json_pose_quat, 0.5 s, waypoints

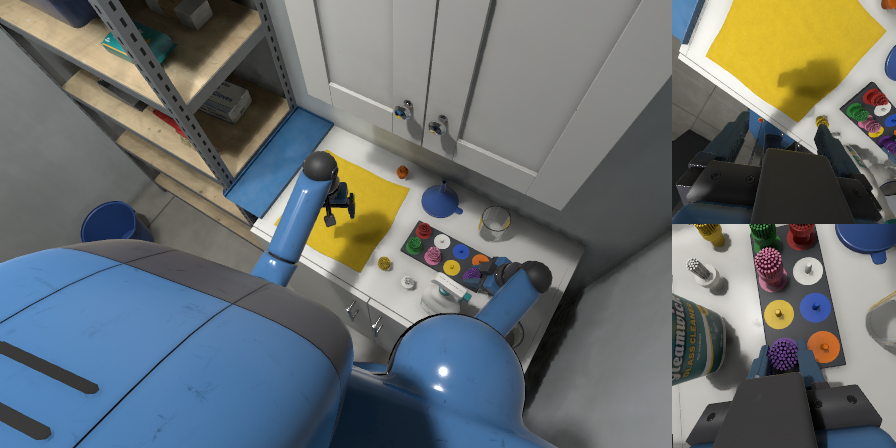R 425 -376 40, 26 46 -85, 87 -50 0, 36. L 537 12 210, 0 0 -100, 0 -100 0, 94. Base. Camera 39 -152 1246, 40 13 -91, 7 -99 -11
{"right": {"position": [0.425, -0.376, 0.040], "rotation": [0.136, -0.832, -0.482, -0.238], "gripper": 0.036}, "left": {"position": [0.537, 0.012, 0.210], "rotation": [0.000, -1.000, 0.000, 0.000], "gripper": 0.094}, "base": [0.000, 0.000, 0.000]}

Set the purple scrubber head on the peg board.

{"right": {"position": [0.425, -0.376, 0.038], "gripper": 0.050}, "base": [0.000, 0.000, 0.001]}
